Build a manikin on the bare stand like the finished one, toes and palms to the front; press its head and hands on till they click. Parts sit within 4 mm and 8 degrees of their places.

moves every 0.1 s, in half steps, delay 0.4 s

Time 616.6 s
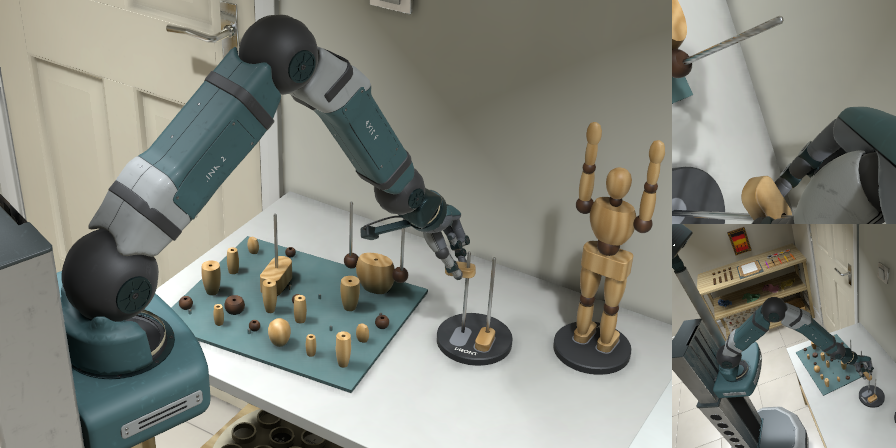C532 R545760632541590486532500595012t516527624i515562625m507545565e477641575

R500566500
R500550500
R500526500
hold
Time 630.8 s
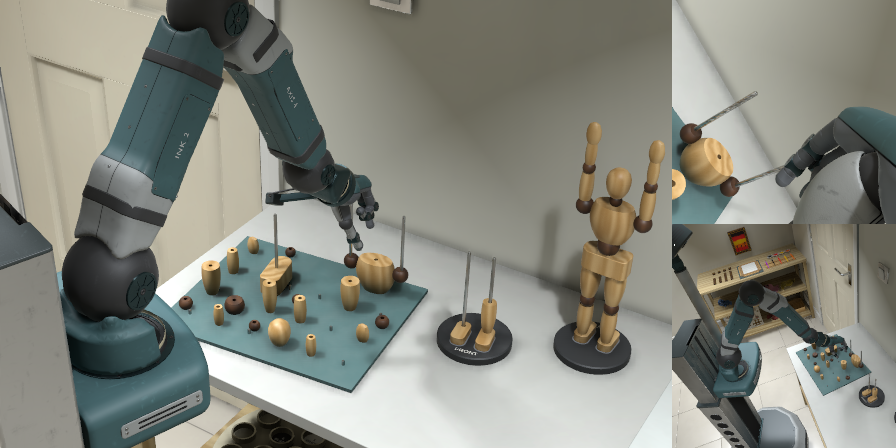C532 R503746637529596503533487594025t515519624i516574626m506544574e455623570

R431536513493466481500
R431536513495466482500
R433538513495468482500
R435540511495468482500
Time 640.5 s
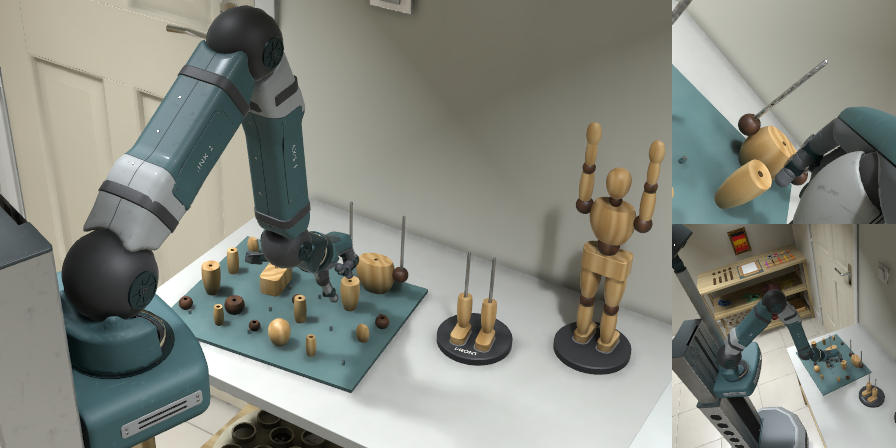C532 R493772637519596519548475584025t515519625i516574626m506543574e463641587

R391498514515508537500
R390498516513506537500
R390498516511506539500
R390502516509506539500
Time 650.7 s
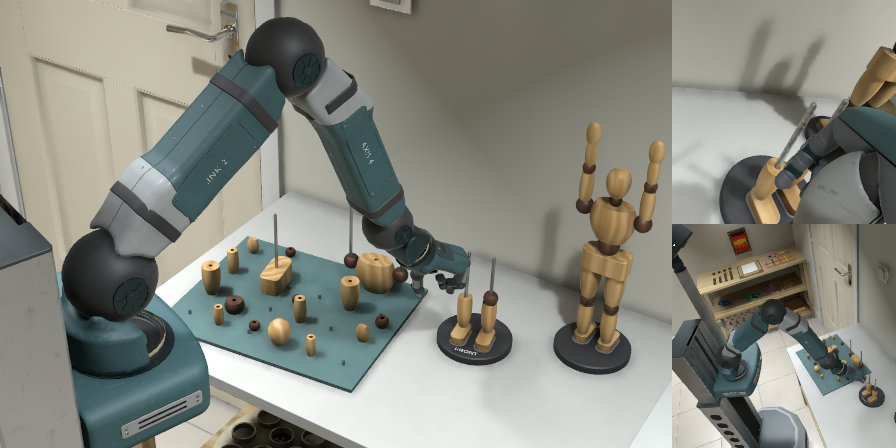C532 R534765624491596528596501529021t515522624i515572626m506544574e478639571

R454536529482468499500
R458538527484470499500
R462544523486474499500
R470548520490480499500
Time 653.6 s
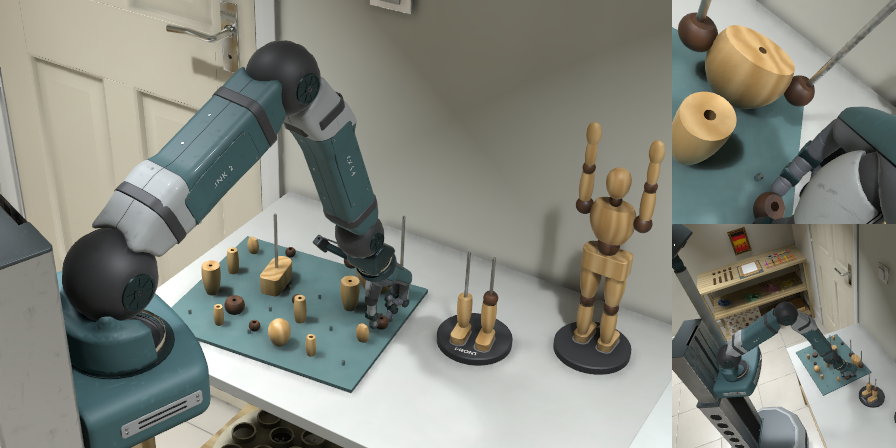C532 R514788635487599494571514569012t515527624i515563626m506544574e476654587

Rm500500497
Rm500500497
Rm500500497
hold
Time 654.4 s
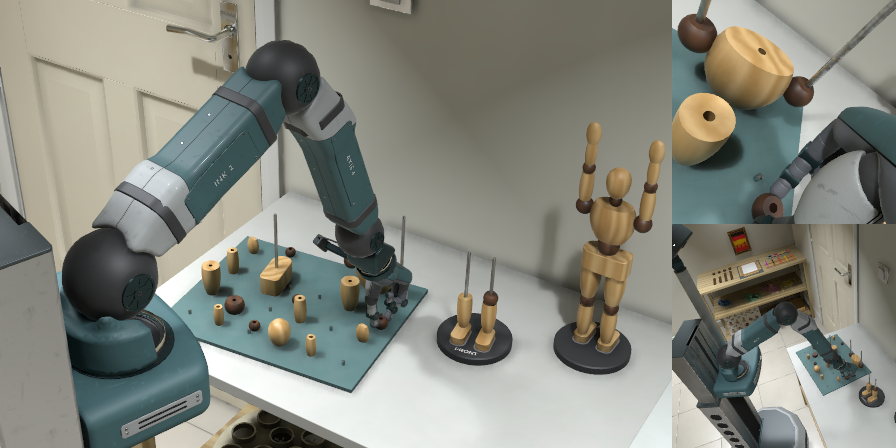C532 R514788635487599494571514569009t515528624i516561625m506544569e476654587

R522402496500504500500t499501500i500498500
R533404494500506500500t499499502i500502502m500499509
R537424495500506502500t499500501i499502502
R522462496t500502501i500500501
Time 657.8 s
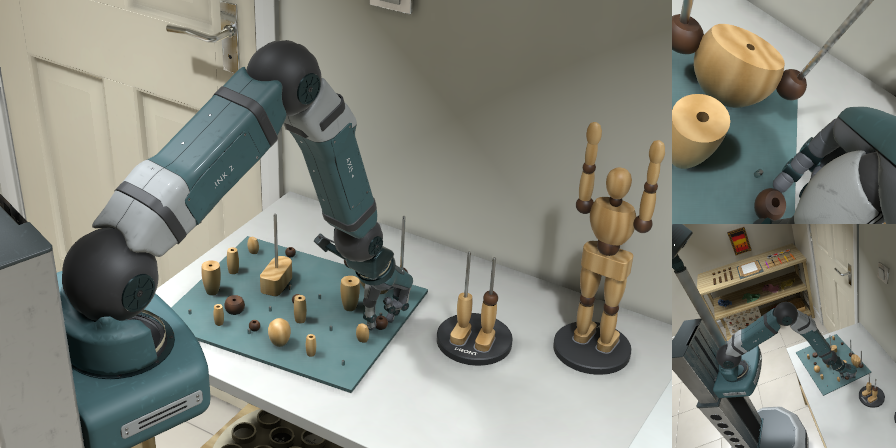C532 R513788635484599498576514563013t515527624i516567625m506543574e477653586

hold
Rt501509498i501492498m500500497
Rt500508498m500500497
Rm500500497
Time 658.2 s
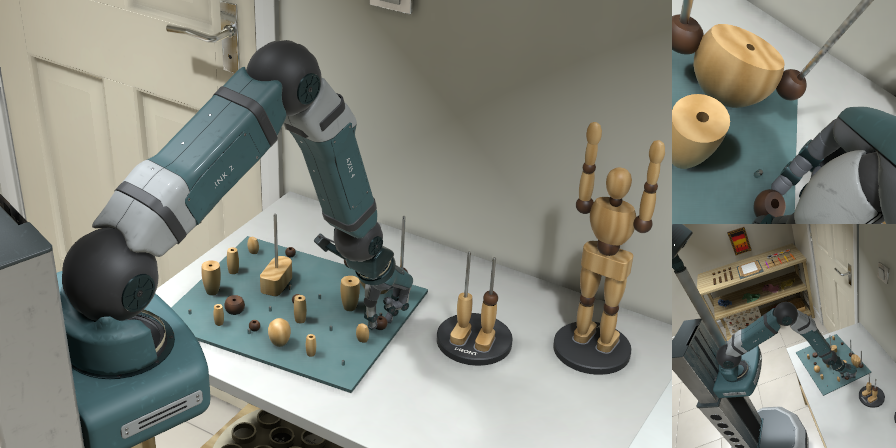C532 R513788635484599498576514563010t515529624i515565626m506543574e477653586

Rm500500497
hold
R500498500m500500497
R500492500
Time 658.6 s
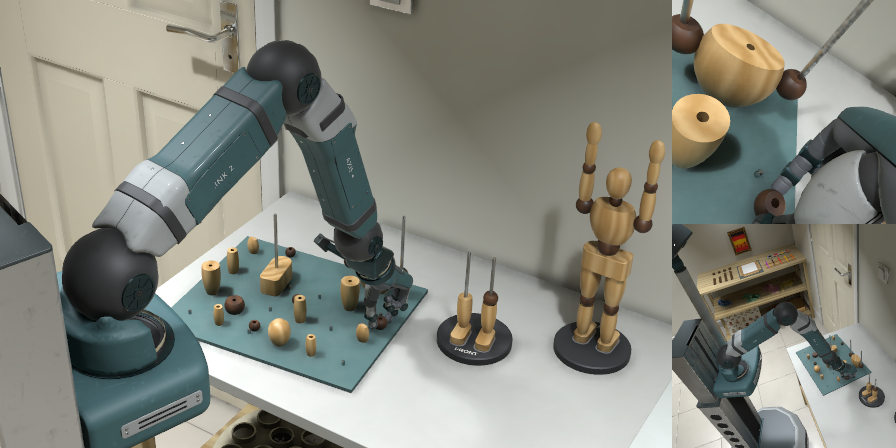C532 R513788635484599498576514563009t515530624i516564625m507543570e477653586

R500476500m500500497
R504444498
R512416497500502500500
R524402496500504500500m500501498
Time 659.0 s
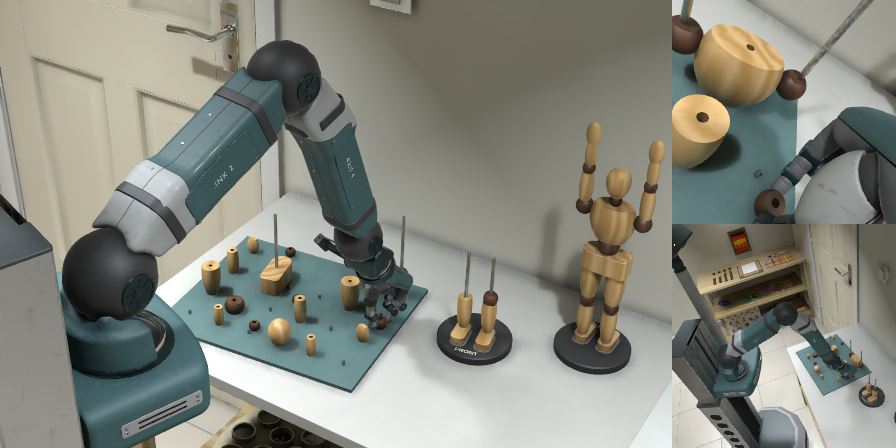C532 R513788635484599498576514563009t515530624i515564625m507544566e477653586

R535404493500506500500
R549410492500508500500
R559418491500510502500
R571426487500512502500
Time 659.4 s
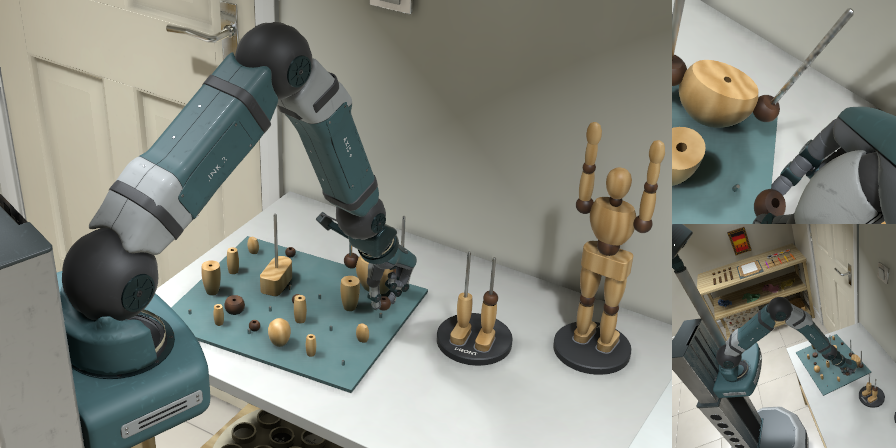C532 R515775634484599498577513563009t515530624i515564625m507544564e474646583

R577434484500512500500
R584438482500512500500
R584442482500512500500
R581448484500512500500
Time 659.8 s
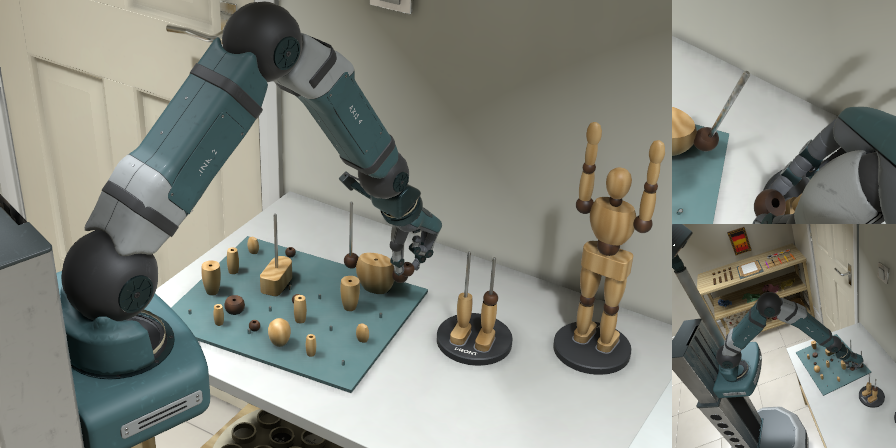C532 R525757633484599499581514557010t515530624i515564625m507544562e471636574

R571460485500510500500
R545484489
R516506495
hold
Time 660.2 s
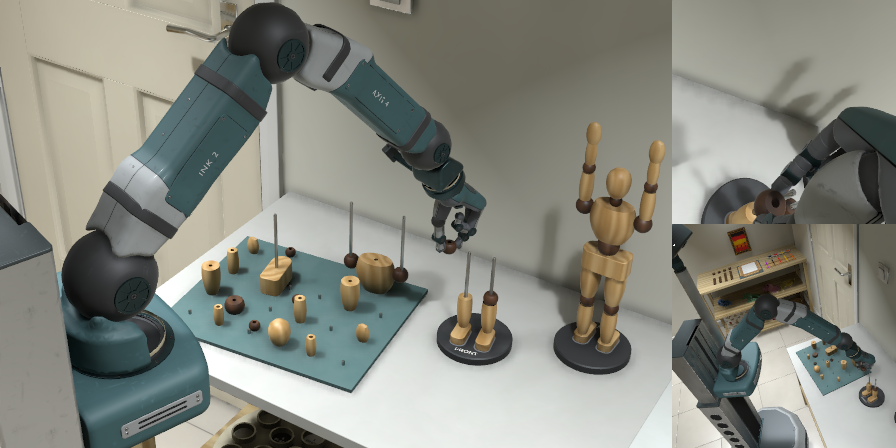C532 R542745629484599500585514550010t515530624i515564625m507544562e473634569

hold
R500500498
hold
R498502502
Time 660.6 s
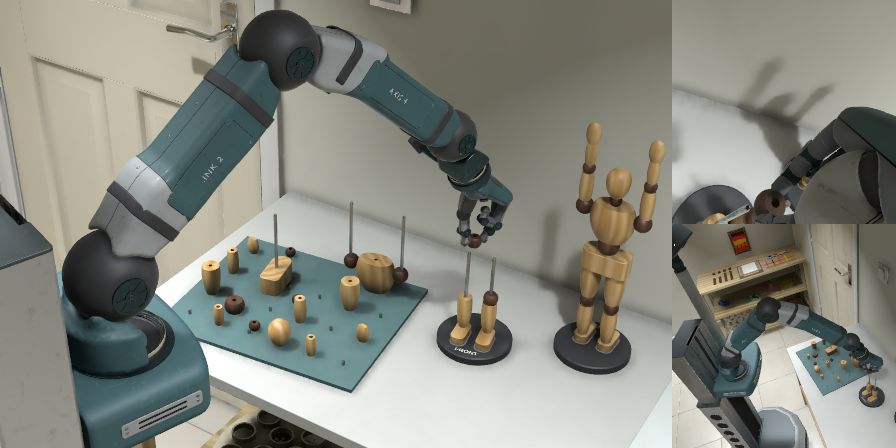C532 R550742628484599501587514547010t515530624i515564625m507544562e477635568

R493510508
R491516513500498500500
R493518512
R498514504
R500510500
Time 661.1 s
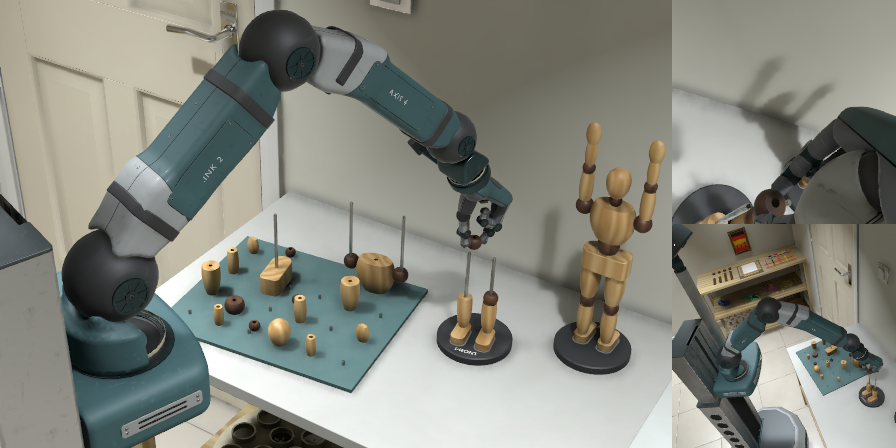C532 R550742628484599501587514547010t515530624i515564625m507544562e477636568

R502508500
R500510500
R500516500
R498526500
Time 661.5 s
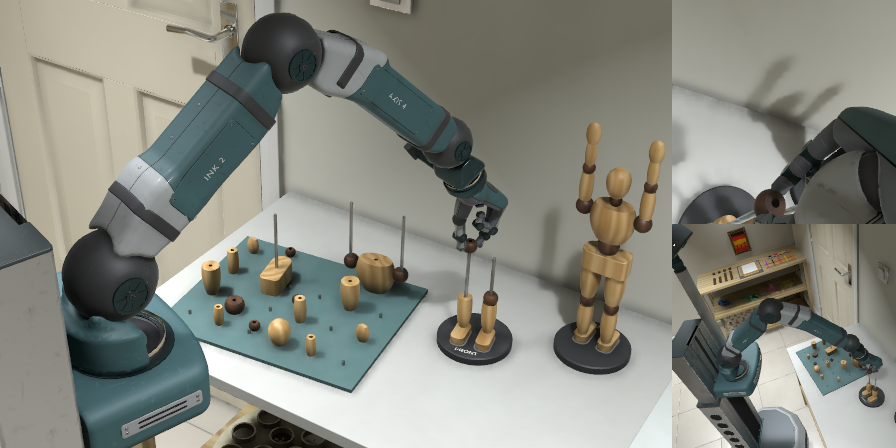C532 R548745630484599501587514548010t515530624i515564625m507544562e477637569

R500538500
R498550500
R500558500
R500564500
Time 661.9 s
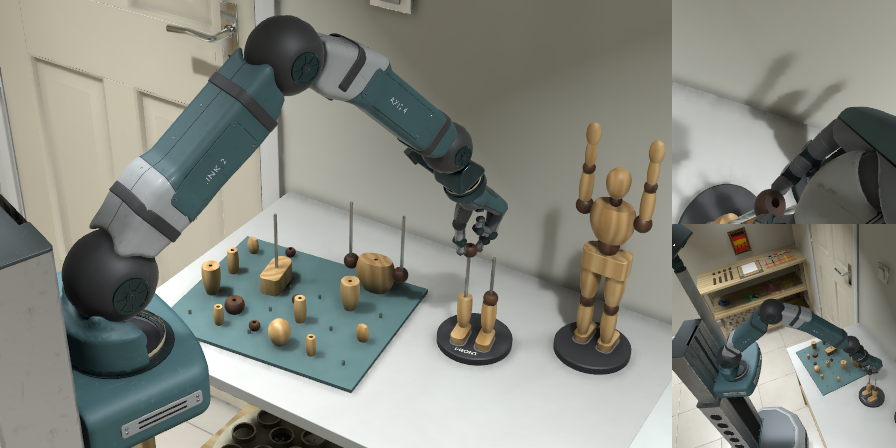C532 R548748630484599501587514548010t515530624i515564625m507544562e478638570

R500562500
R500548500
R500532498
R500516498
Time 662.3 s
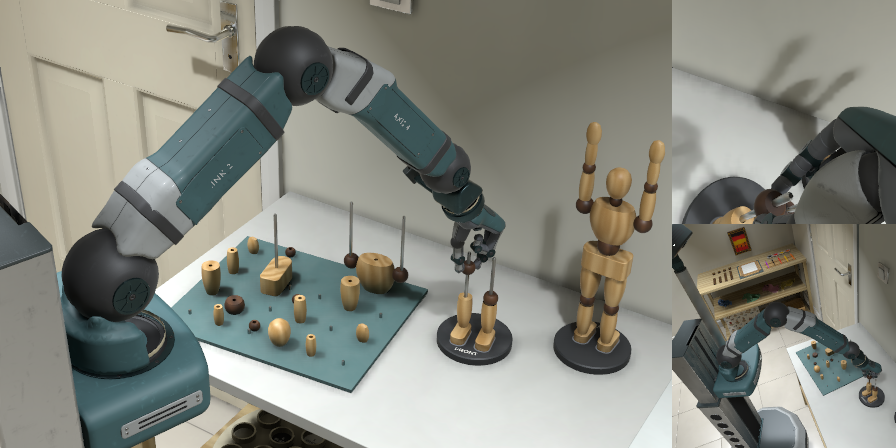C532 R548757630483599501587514548010t515530624i515564625m507544562e481643572

hold
R498504500
hold
Rt501505499i501495499
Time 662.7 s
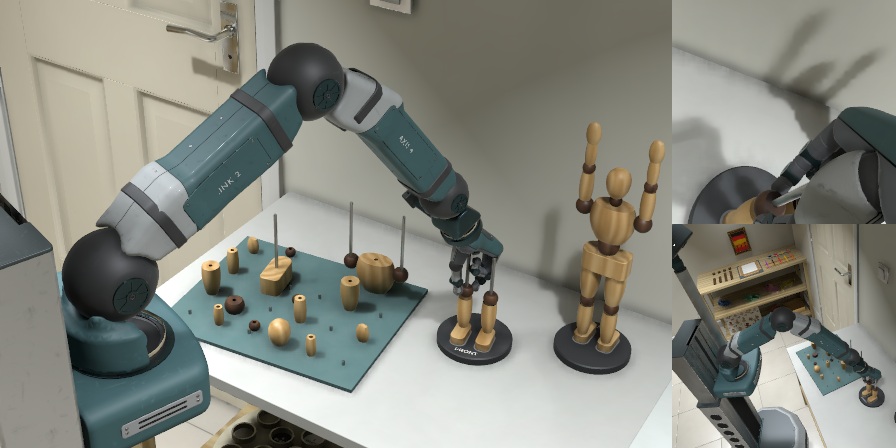C532 R548768630484599501587514548009t515530624i515564625m507544562e484649575

R500500498t500501500i500498500
R498490498t500499500i500501500
R498460500t500497500i500503500
R496424502t500495500i500505500
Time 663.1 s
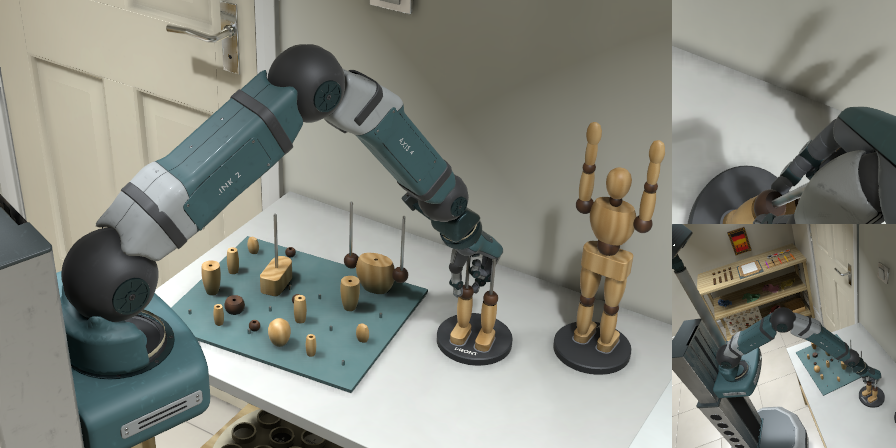C532 R548768630484599501587514548010t515530624i515564625m507544562e485650575

R494398504500498500500m500499502
R486392503500498500500m500499506
R475394506m500498507
R463402509502496500500i500501500m500499507
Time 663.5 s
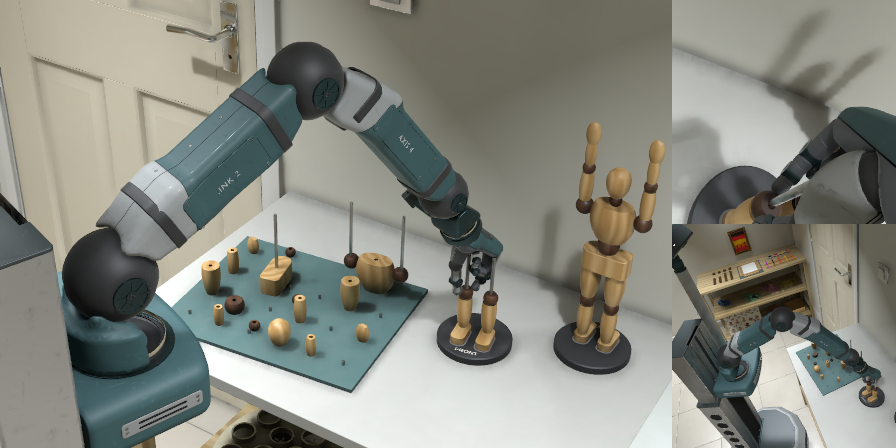C532 R548765629484599501587514548012t515528624i515565625m507544562e483648574

R441422515502494500500m500501506
R418448522504492500500m500500502
R404480527506490498500m500500502
R396506528506488498500m499500502
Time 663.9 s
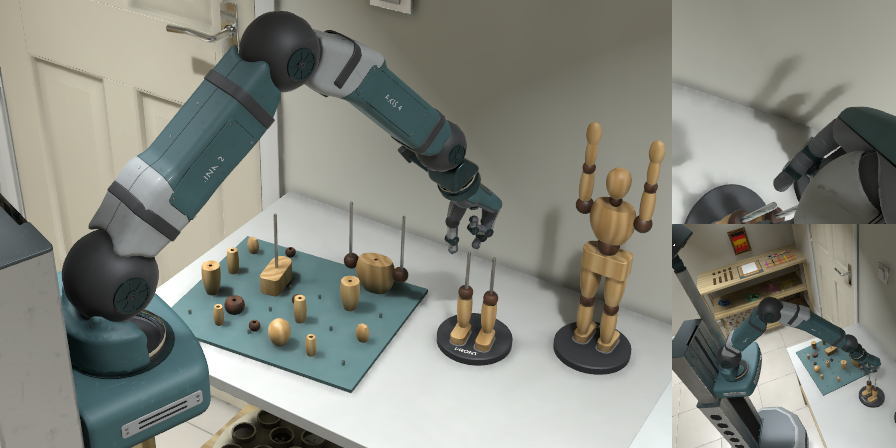C532 R545744630484599501586513549017t515524624i515569626m507543568e475635569

R394520528506488500500
R393524530506488500500
R393526530506488500500
R394528528506486500500
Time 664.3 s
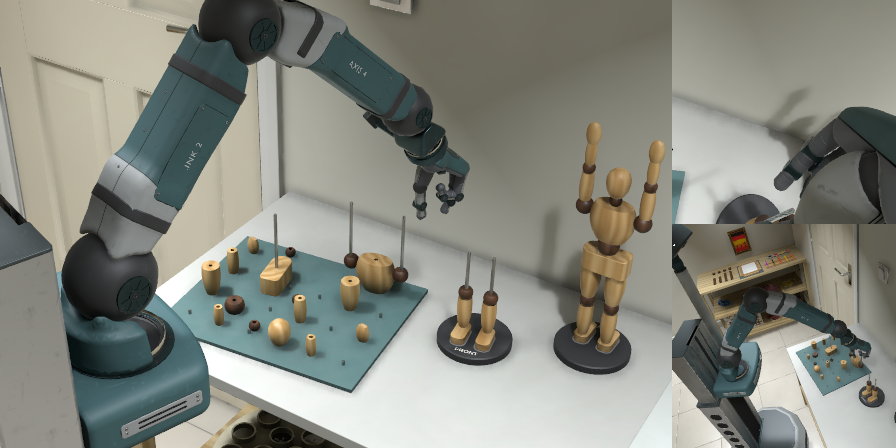C532 R530732634485599504584511554018t515524624i515570626m507543572e464625565

R394530528506486502500
R395532530506486502500
R395532530506484502500
R395532530506484500500
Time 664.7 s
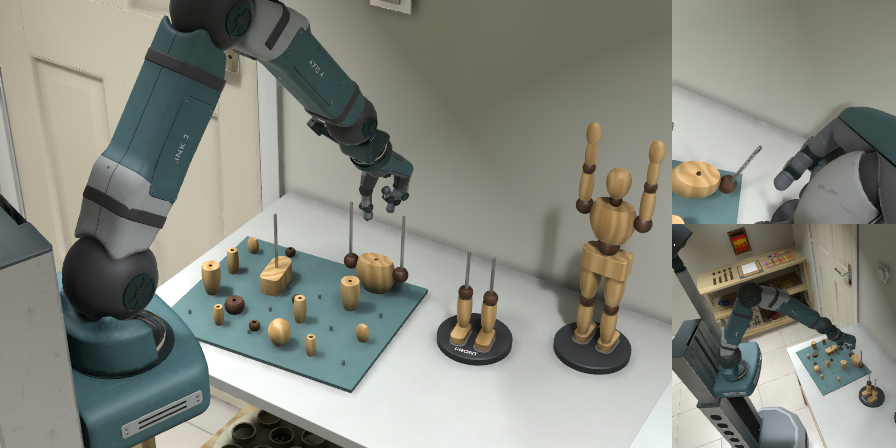C532 R509737640485599507578508562018t515524624i515571626m506543574e456622567

R396534528506484502500
R396538528506484502500
R398540528508484503500
R398540526508482503500
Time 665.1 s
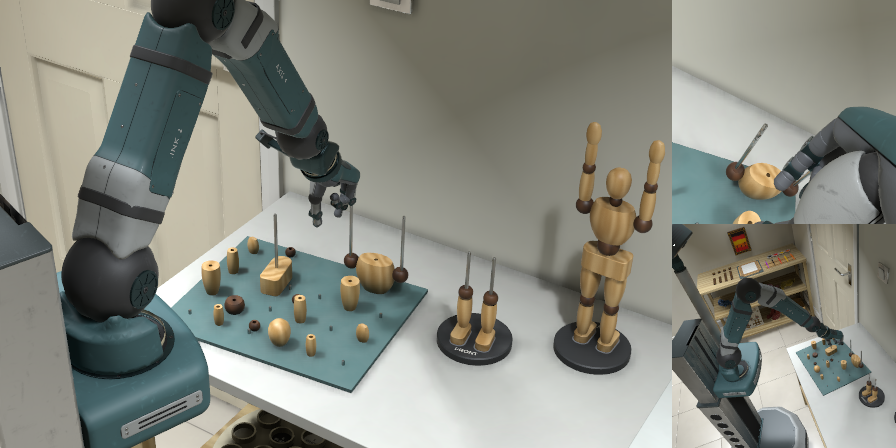C532 R488743646483598509571506570018t515524624i515571626m506543574e450622571

R400544526506482502500
R402552526506484504500
R406560525506486504500
R416564522506486504500
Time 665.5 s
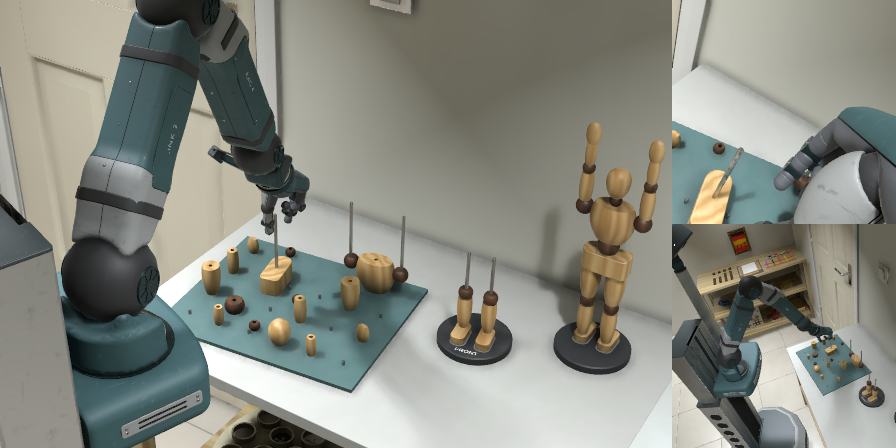C532 R467751651481598511562503578018t515524624i515571626m506543574e445625578

R439568515504490502500
R461562509502494502500
R482538503
R492512501
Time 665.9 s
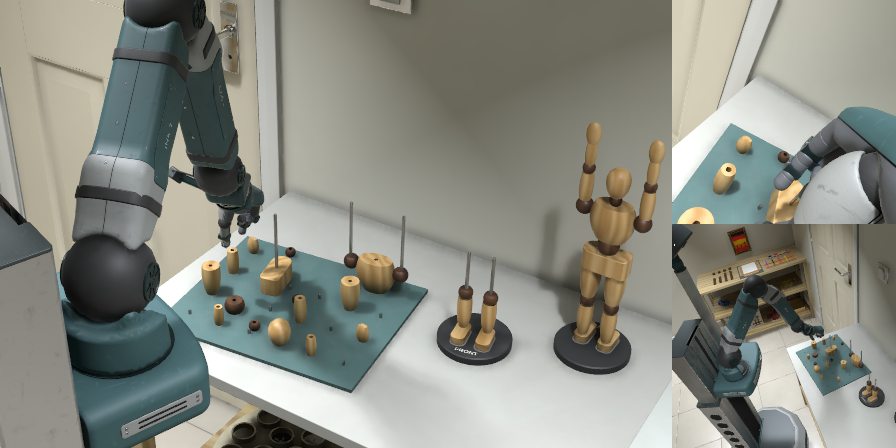C532 R448761657478597513553501585018t515524624i515571626m506543574e439631588

R498500500
hold
Rt500493500i499506500
R500502500t500491500i499508500
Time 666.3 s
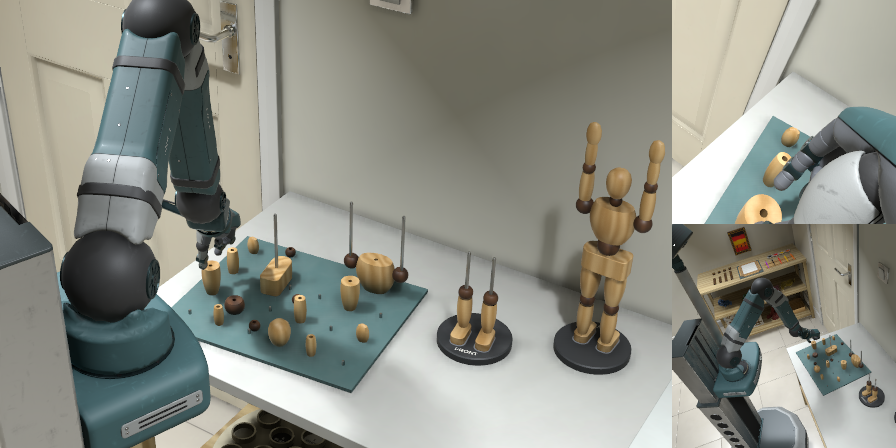C532 R439773659476596513548501588018t515524624i515571626m506543574e436640597

Ri500507500
R500502500
R502506500
R502520500
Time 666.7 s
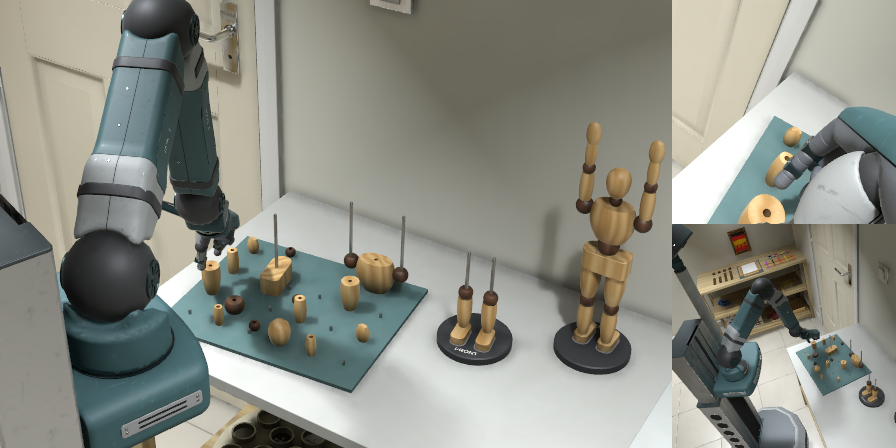C532 R438773659476596513548500588023t515521624i515574626m506543574e436640597

R500532500
R500536500
R500532500
R500520498
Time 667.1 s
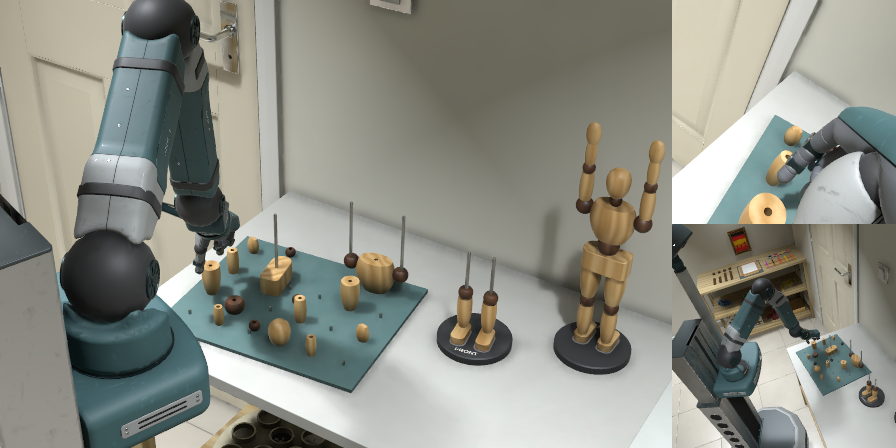C532 R439775659476596513548500587031t515515624i515579626m506543574e436641597

hold
hold
hold
Rt501506500i500494500
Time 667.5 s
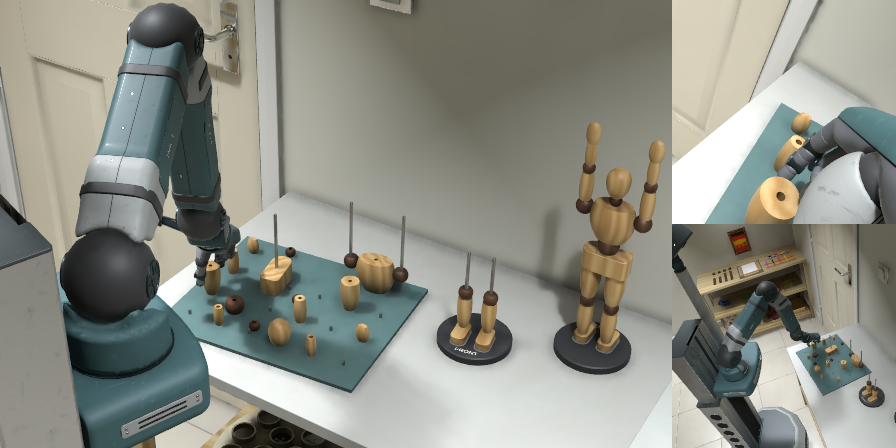C532 R439782659476596513548501588031t515515624i515579626m506543574e437647601

hold
Rt500506500i500494499
Rt500504500i500493499
Rt500504500
hold
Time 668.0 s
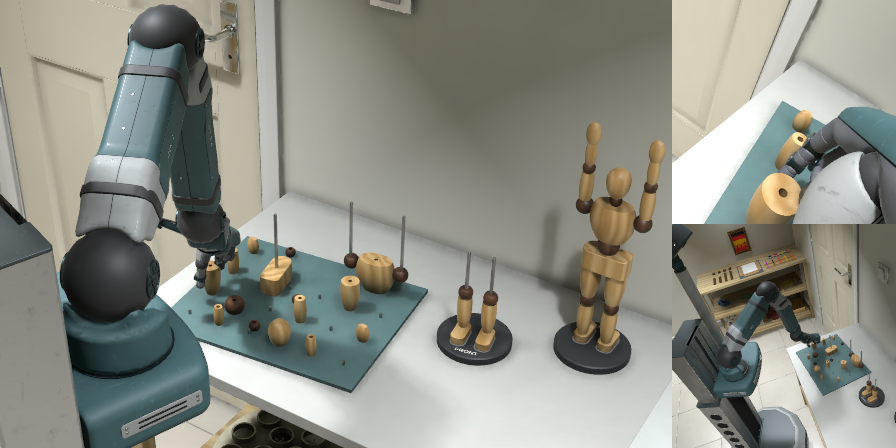C532 R439782659476596513548500587029t515516624i515578626m506543574e437647602

Rt500504500i500501500
Rt500502500i500498500
Rt500506499i500493499m500500498
Rt500508498i501489498m501500497
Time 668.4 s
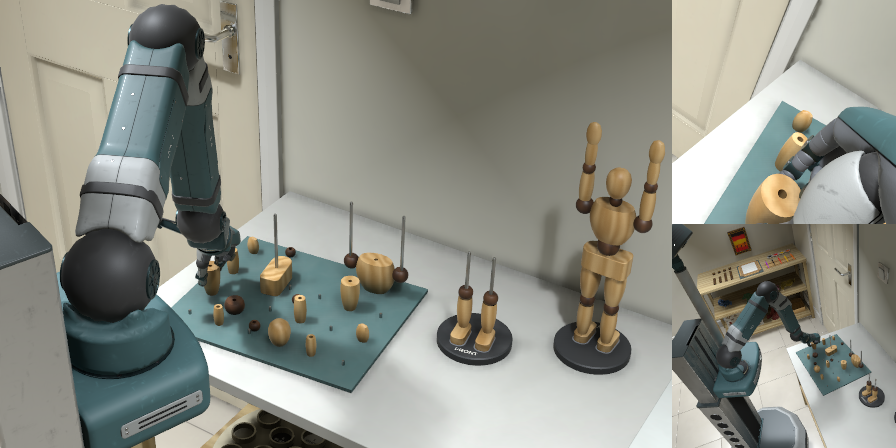C532 R439782659476596513548500587019t515523624i516570625m506543574e437647602

Rm501500497
Rt500510498i501489498m500500497
Rt501510498m500500497
Rm500500497
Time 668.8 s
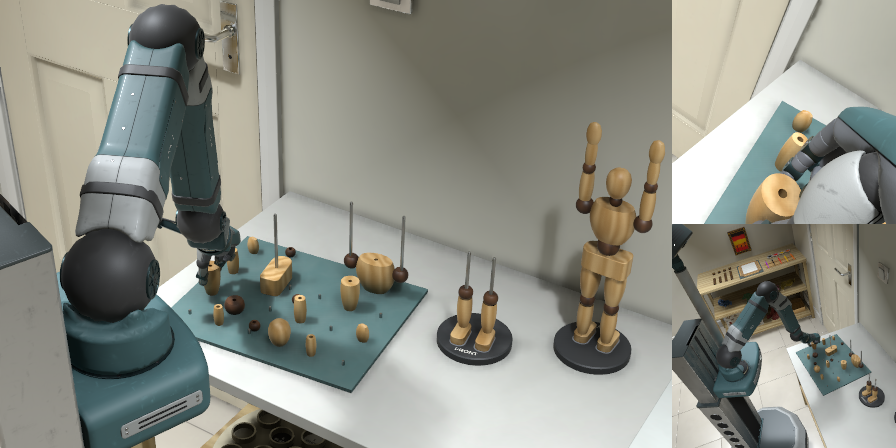C532 R439782659476596513548500587017t515524624i515569625m506543573e437647602

Rm500500497
R500494500
R500476500m500500497
R508456499
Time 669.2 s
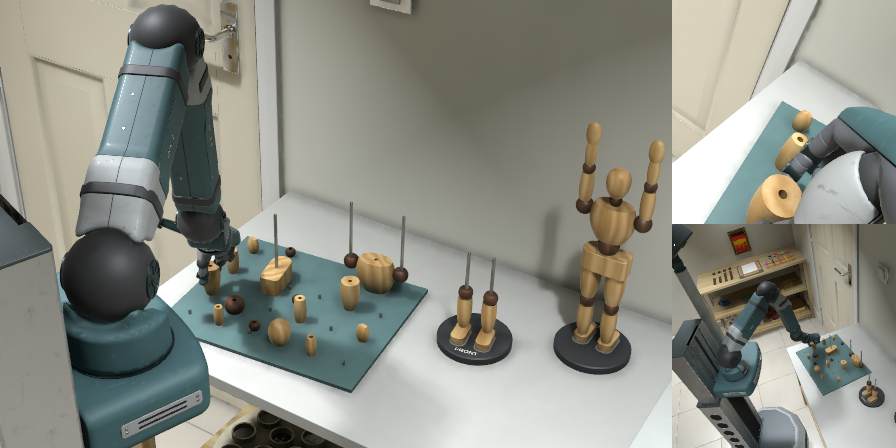C532 R439782659476596513548500587016t515525624i515568625m506543569e437647602

R533442491500506500500
R562436483500514500500m500501498
R584442474500520500500
R595452471500522500500
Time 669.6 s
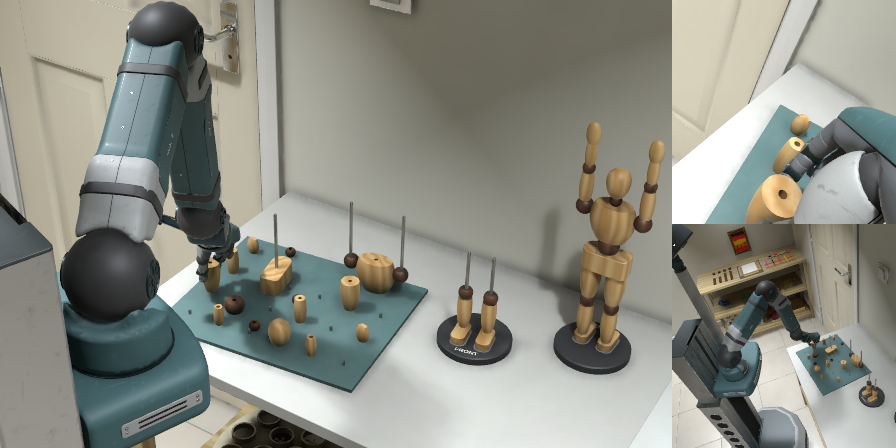C532 R439779659476596513548500587016t515524624i515568625m507543566e437646601

R598460472500522500500
R601462470500522500500
R601464470500522500500
R603466470500524500500
